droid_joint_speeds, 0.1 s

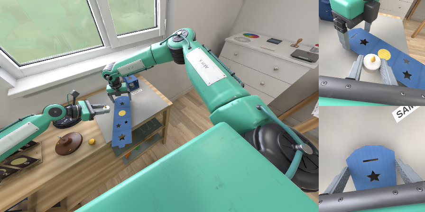R joints 100 15 -119 77 -74 67 -106, 669 -57 51, 1 -1 -100, -29 -96 0, 99. L joints 68 44 -81 102 109 -36 137, 600 46 93, 14 -84 -53, -99 -16 1, 36. Torso joints 542. Base. Camera 122 -35 568, 56 -32 -77, -49 -87 0

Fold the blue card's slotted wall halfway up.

[-0.21, 0.07, 0.07, -0.40, -0.06, 0.06, -1.18, 0.14, 0.01, -0.41, -0.21, -0.11, -0.43, 0.26, 0.43, 0.71, 0.001, 0.000, 0.000, 0.00]
